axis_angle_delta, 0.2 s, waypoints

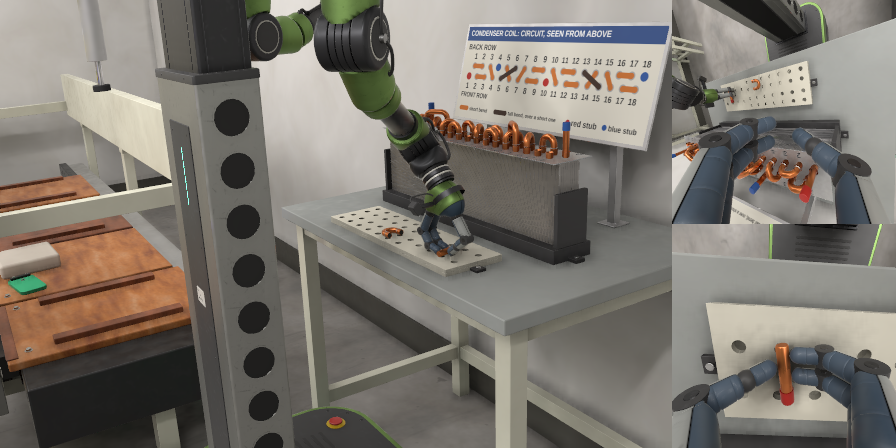R 294 -154 15, 1 0 -100, -16 99 0, 13, tips 0 -16 129, 12 15 131, -12 15 131. L 363 293 298, -14 -45 -88, 24 85 -48, 17, tips 0 18 146, 12 -17 147, -12 -17 147. Base. Camera -520 -1291 522, 43 86 -29, 88 -46 -7

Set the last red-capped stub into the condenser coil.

right position: 0.0 0.0 0.0; rotation: 0.65 -0.76 0.00 0.1; gripper: 0.5; thumb: 0.0 0.4 0.1; index: 0.0 -0.5 0.0; middle: 0.0 -0.5 0.0
left position: 0.0 0.0 0.0; gripper: 1.7; thumb: 0.0 0.0 0.0; index: 0.0 0.0 0.0; middle: 0.0 0.1 0.0
